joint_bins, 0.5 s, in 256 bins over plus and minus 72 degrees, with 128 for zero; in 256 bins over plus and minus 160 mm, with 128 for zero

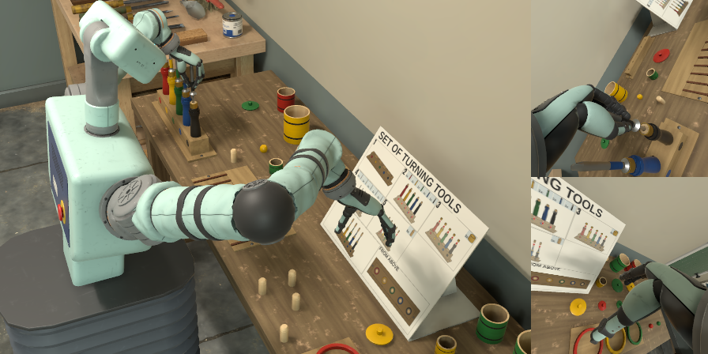R joints 133 88 -120 126 -134 92 -106, 463 -322 265, 0 0 -100, 78 -63 0, 81, tips 13 -10 103, 18 89 104, 3 90 105. L joints 5 58 44 116 121 -123 30, 369 472 226, 2 2 -100, -93 36 -1, 1, tips 13 -32 104, 20 -47 105, 5 -46 105. Torso joints 236. Base. Camera -120 -1206 1146, 32 75 -58, 92 -39 0

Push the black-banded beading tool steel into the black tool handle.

128 128 128 128 128 128 128 255 128 128 128 128 128 128 128 128 128 129 122 128 129 125 125 126 1 128 128 128 128 128 128 128 128 128 128 128 128 128
